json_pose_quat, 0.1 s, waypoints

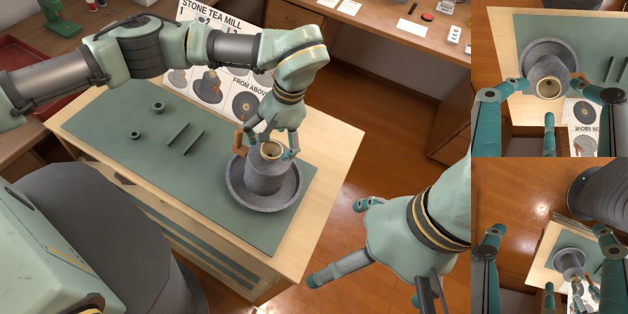R 360 -355 1126, 0 0 -100, 0 100 0, 142, tips 0 -82 147, 71 41 147, -71 41 147. L 528 -104 1009, 0 0 -100, -64 76 0, 75, tips 0 45 146, 39 -23 146, -39 -23 146. Base. Camera 156 -251 1525, 45 30 -84, 63 -77 7
{"right": {"position": [0.360, -0.355, 1.126], "rotation": [0.001, 0.000, -1.000, -0.001], "gripper": 0.142, "thumb": [0.000, -0.082, 0.147], "index": [0.071, 0.041, 0.147], "middle": [-0.071, 0.041, 0.147]}, "left": {"position": [0.528, -0.104, 1.009], "rotation": [0.003, -0.343, 0.939, 0.000], "gripper": 0.075, "thumb": [0.000, 0.045, 0.146], "index": [0.039, -0.023, 0.146], "middle": [-0.039, -0.023, 0.146]}, "base": [0.000, 0.000, 0.000]}

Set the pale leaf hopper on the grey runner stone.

{"right": {"position": [0.360, -0.356, 1.126], "rotation": [0.000, 0.000, -1.000, 0.000]}, "left": {"position": [0.460, -0.113, 1.050], "rotation": [-0.001, -0.343, 0.939, 0.001], "index": [0.039, -0.022, 0.146], "middle": [-0.040, -0.023, 0.146]}, "base": [0.001, -0.001, 0.000]}
